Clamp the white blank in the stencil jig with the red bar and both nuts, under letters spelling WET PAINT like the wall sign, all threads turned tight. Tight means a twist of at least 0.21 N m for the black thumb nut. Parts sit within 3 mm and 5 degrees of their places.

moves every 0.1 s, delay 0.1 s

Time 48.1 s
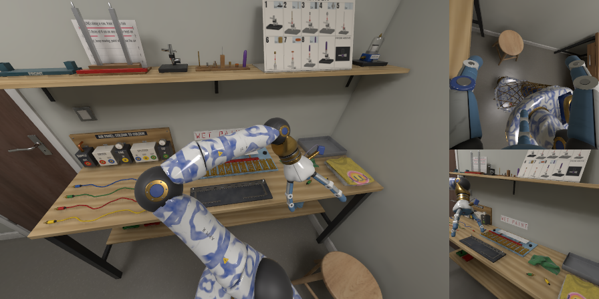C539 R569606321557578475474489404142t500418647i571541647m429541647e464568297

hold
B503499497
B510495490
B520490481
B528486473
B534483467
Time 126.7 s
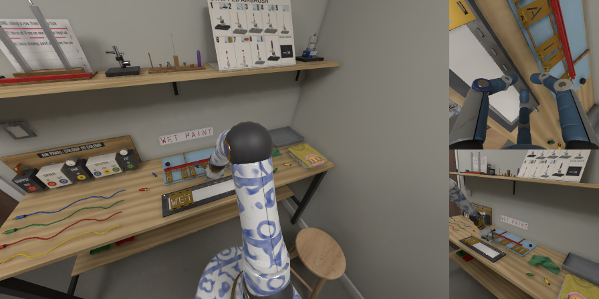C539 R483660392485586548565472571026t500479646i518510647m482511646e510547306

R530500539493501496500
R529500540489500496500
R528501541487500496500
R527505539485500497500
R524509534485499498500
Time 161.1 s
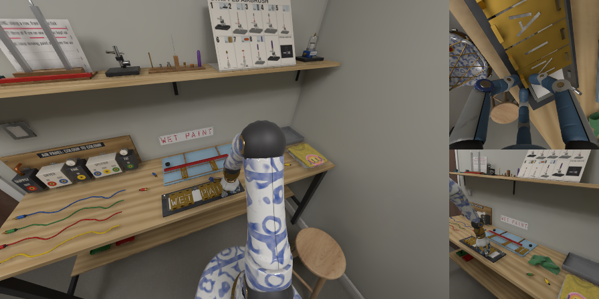C539 R502674373495597522557485581019t500483646i516509647m485508645e518549310

Rm499501501
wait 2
R500489501
R501478503501500500500m499500500
R507473512507501500500
R512474524514502501500
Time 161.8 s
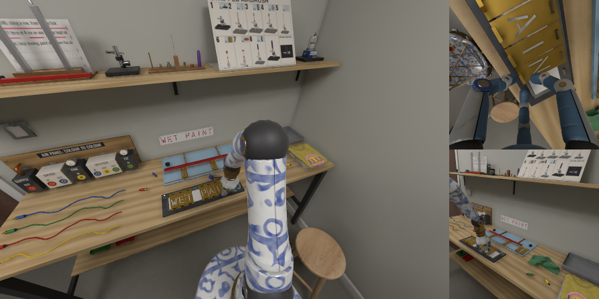C539 R503670373495597522557485581026t500479647i518511647m482511647e518547307

R516482534516502501500
R519490540515501500500
R520497544513501499500
R521500544511502499500
R521500544507502499500
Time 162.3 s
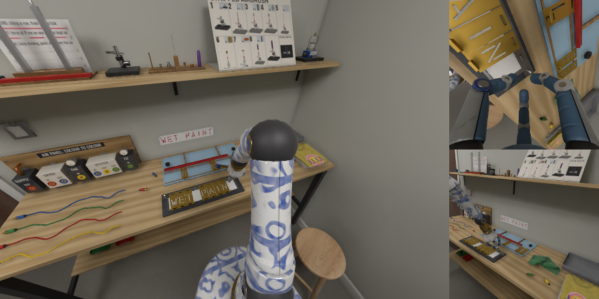C539 R512660393495588547559465572027t500479647i518511647m481511647e521547307

R520500545502502499500
R520501546496501500500e518524530
R520502546491501501500e522531534
R520505544487501502500
R516510540484500502500
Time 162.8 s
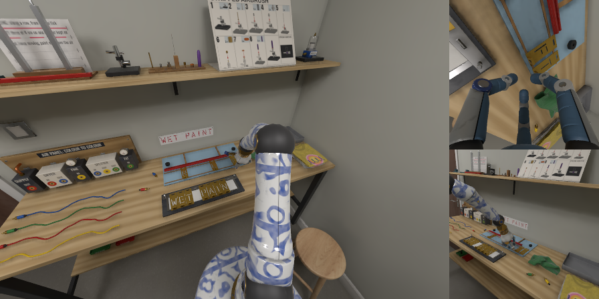C539 R523660418497589545562466571027t500479647i518511647m481511647e529558323

R511514530484500503500
R507515518486500503500
R503510509492500502500
R501504504
R500500501500500500500
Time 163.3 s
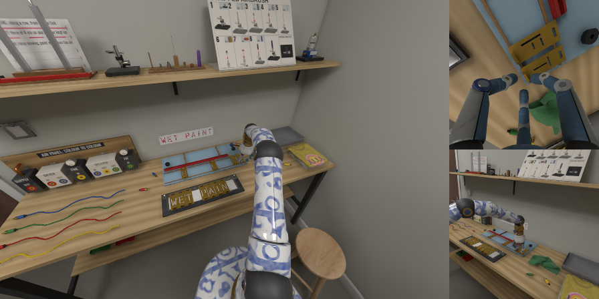C539 R529667430493598520563489577027t500479647i518511647m481511647e533583340

hold
hold
hold
hold
R501503502
R502507504
